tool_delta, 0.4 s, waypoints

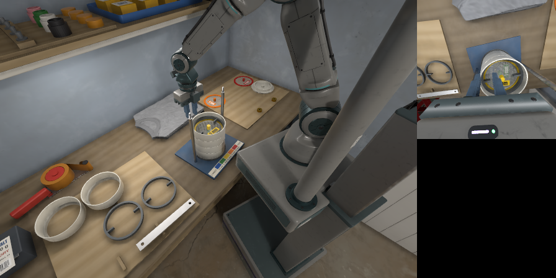R -85 502 623, 1 100 -1, 71 0 71, 26. Base. Camera 736, -2 73 69, 100 3 0

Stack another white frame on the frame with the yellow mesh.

R506342547501500547500 B500500500
